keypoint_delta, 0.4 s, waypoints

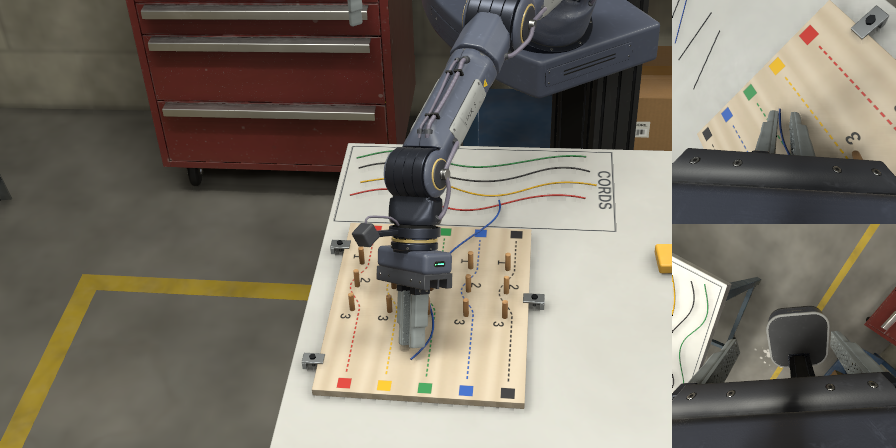R -69 917 1718, 0 100 0, -41 0 91, 110. L 12 1081 1067, -9 82 -57, -57 42 70, 14. Camera 1973, -5 63 77, 100 8 0

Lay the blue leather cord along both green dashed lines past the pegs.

R500500500500500500500500500 L501486510502502501501501501
